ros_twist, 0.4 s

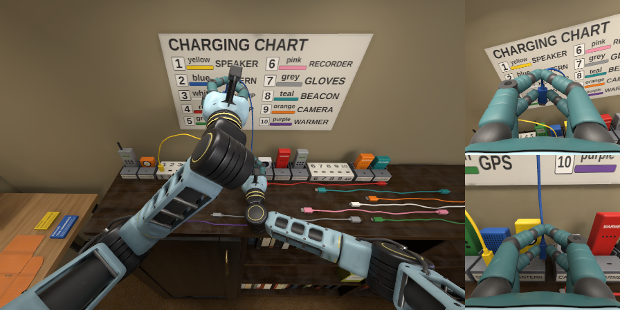R 619 -73 83, 100 -1 0, -1 -100 0, 0, tips 19 -2 131, 19 7 132, -19 11 130, -19 -10 129. L 540 11 399, 100 -1 1, 0 -97 -23, 0, tips 19 3 131, 19 -6 132, -19 -13 130, -19 13 130. Base. Head 0 43. Camera 137 -2 577, 73 0 -68, 0 -100 0

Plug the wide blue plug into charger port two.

right_twist: {linear: {x: -0.004, y: 0.040, z: 0.004}, angular: {x: -0.02, y: -0.05, z: 0.00}}
right_gripper: {position: 0.000}
right_thumb: {thumb_x: 0.000, thumb_y: 0.000, thumb_z: 0.000}
right_index: {index_x: 0.000, index_y: 0.000, index_z: 0.000}
right_middle: {middle_x: 0.000, middle_y: 0.000, middle_z: 0.000}
right_ring: {ring_x: 0.000, ring_y: 0.000, ring_z: 0.000}
left_twist: {linear: {x: -0.018, y: 0.194, z: -0.174}, angular: {x: -0.21, y: 0.01, z: 0.01}}
left_gripper: {position: 0.000}
left_thumb: {thumb_x: 0.000, thumb_y: 0.000, thumb_z: 0.000}
left_index: {index_x: 0.000, index_y: 0.000, index_z: 0.000}
left_middle: {middle_x: 0.000, middle_y: 0.000, middle_z: 0.000}
left_ring: {ring_x: 0.000, ring_y: 0.000, ring_z: 0.000}
cmd_vel: {linear: {x: 0.000, y: 0.000}, angular: {z: 0.000}}
head: {pan: 0.00, tilt: 0.00}
